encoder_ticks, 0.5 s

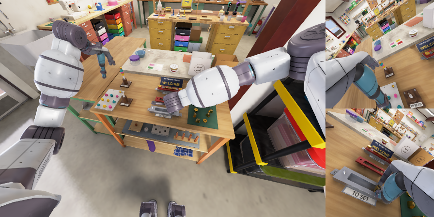R joints 114 26 -127 117 -141 73 -57, 628 -26 881, 3 1 -100, 98 -22 3, 6, tips 22 41 153, 23 78 155, 9 56 79. L joints 57 38 -10 103 38 -96 16, 763 381 1098, 0 0 -100, -100 0 0, 119, tips 21 13 152, 30 -130 154, 6 -130 154. Torso joints 513. Base. Camera 167 5 1478, 62 4 -79, 6 -100 0
3342,2342,606,3378,439,2877,1402,6,22,41,153,23,78,155,9,56,79,2697,2479,1934,3215,2478,960,2226,119,21,13,152,30,-130,154,6,-130,154,513,0,0,2048

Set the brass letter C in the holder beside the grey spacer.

3364,2352,610,3396,455,2881,1394,11,22,36,153,23,80,155,9,55,82,2698,2479,1934,3216,2478,959,2226,119,21,13,152,30,-130,154,6,-130,154,513,0,0,2048
